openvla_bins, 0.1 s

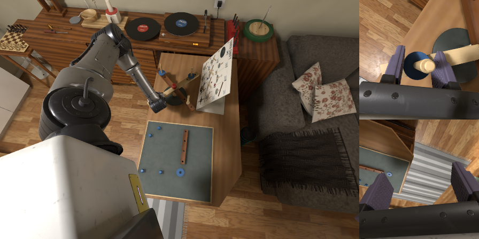R 455 270 315, 0 38 92, 41 84 -35, 94. L -151 -145 901, -22 -39 90, 95 -28 11, 44. Base. Head 66 68. Camera 907, 0 -38 -92

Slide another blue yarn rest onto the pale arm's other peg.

128 128 128 128 128 128 255 128 128 128 128 128 128 156 128 128 128 128 128
